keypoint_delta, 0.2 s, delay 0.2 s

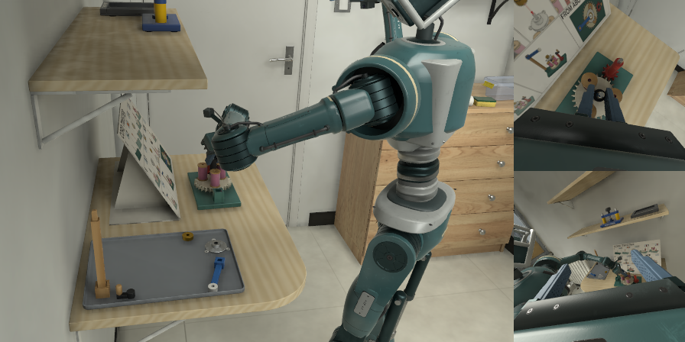R 286 157 1608, -76 7 -65, -64 12 76, 110. L -106 620 1380, -33 83 46, 81 0 58, 20. Base. Camera 729, 2 43 90, 100 -4 0

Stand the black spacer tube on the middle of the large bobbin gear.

R500500500 L500502500484500489516500511 B500500500
